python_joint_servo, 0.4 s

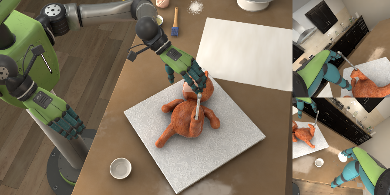R joints 137 43 -92 111 99 -89 64, 444 -127 422, 0 0 -100, 100 8 0, 96, tips 15 -12 123, 21 106 124, 4 106 125, -13 107 122, -28 104 102. L joints 83 44 -54 100 53 -78 39, 651 201 331, 34 -5 -94, -93 14 -34, 96, tips 15 12 123, 17 -102 125, 4 -106 125, -12 -107 122, -28 -104 102. Camera 916 -314 1183, -35 41 -84, 83 55 -8
right.servo_j([2.386, 0.754, -1.609, 1.941, 1.734, -1.553, 1.122])
right.gripper.move(0.096)
right.move_thumb(0.015, -0.012, 0.123)
right.move_index(0.021, 0.106, 0.124)
right.move_middle(0.004, 0.106, 0.125)
right.move_ring(-0.013, 0.107, 0.122)
right.move_little(-0.028, 0.104, 0.102)
left.servo_j([1.454, 0.774, -0.950, 1.749, 0.917, -1.353, 0.675])
left.gripper.move(0.096)
left.move_thumb(0.015, 0.012, 0.123)
left.move_index(0.017, -0.102, 0.125)
left.move_middle(0.004, -0.106, 0.125)
left.move_ring(-0.012, -0.107, 0.122)
left.move_little(-0.028, -0.104, 0.102)

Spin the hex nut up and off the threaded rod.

right.servo_j([2.387, 0.751, -1.609, 1.941, 1.735, -1.554, 1.125])
left.servo_j([1.454, 0.744, -0.950, 1.812, 0.892, -1.404, 0.736])
left.move_index(0.022, -0.106, 0.124)
left.move_ring(-0.013, -0.107, 0.122)
